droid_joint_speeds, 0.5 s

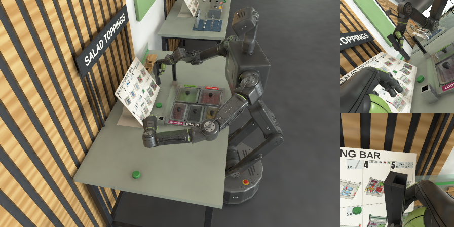R joints 48 31 -39 119 12 -107 91, 542 -184 1044, 40 22 -89, 70 -71 14, 18, tips 15 31 124, 24 63 125, 6 64 125, -10 42 56, -22 42 51. L joints 66 39 -61 44 140 -86 -93, 563 223 978, 1 -56 -83, -2 83 -56, 43, tips 15 -18 124, 24 -75 125, 6 -75 126, -10 -40 66, -22 -39 60. Torso joints 449. Base. Camera 452 1243 2019, 1 -73 -68, -100 3 -5

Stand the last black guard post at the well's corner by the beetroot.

[0.10, -0.39, -0.39, -0.08, -0.14, 0.07, -0.08, 0.97, 0.000, 0.000, 0.000, 0.000, 0.000, 0.000, 0.000, 0.000, 0.000, 0.000, 0.000, 0.000, 0.000, 0.000, 0.000, 0.00, -0.01, 0.00, -0.01, 0.00, 0.00, 0.00, 0.56, 0.000, 0.000, 0.000, 0.000, 0.000, 0.000, 0.000, 0.000, 0.000, 0.000, 0.000, 0.000, 0.000, 0.000, 0.000, 0.000, 0.000, 0.000, 0.000]
